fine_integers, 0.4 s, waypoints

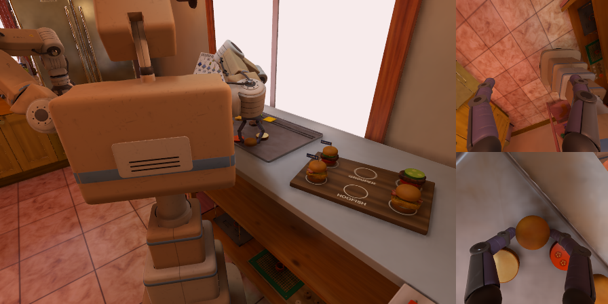R 360 -353 20, -33 9 -94, 28 96 0, 56, tips 0 -35 146, 0 37 146. L 330 371 209, 0 0 -100, 0 -100 0, 126, tips 0 75 146, 0 -74 147. Base. Camera -713 -129 572, 87 -9 -49, -13 -99 -5
36037,-35256,2028,-3888,-27672,-693,5610,0,-3534,14603,0,3736,14643,33014,37079,20916,31401,2,-35,12610,0,7453,14603,0,-7405,14655,0,0,0

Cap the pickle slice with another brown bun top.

36037,-35256,4528,-3888,-27669,-692,4110,0,-3101,14516,0,3007,14552,33034,36979,20942,31403,-1,-32,12610,0,7453,14603,0,-7405,14655,0,0,0
